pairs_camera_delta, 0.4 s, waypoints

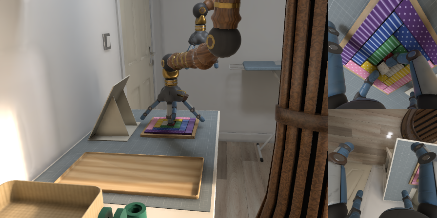R 205 -253 1652, 4 96 29, -74 22 -63, 195, tips 0 -110 179, 109 0 179, 0 109 179, -109 0 179. L 40 61 1413, 4 96 29, -19 29 -94, 33, tips 0 26 163, 143 0 160, 0 -26 163, -145 0 158. Base. Camera 490, -4 -96 -29

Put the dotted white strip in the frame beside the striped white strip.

R: position x=+0 y=+0 z=+0 rotation rx=+0.1 ry=+0.0 rz=-0.1 thumb thumb_x=+0 thumb_y=+0 thumb_z=+0 | L: position x=+0 y=-3 z=-2 rotation rx=-0.2 ry=+0.3 rz=+0.1 grip=+2 thumb thumb_x=+0 thumb_y=+3 thumb_z=+0 index index_x=+4 index_y=+0 index_z=-4 middle middle_x=+0 middle_y=-3 middle_z=+0 ring ring_x=+1 ring_y=+0 ring_z=+1 | base forward=+0 left=+0 turn_left=+0.0
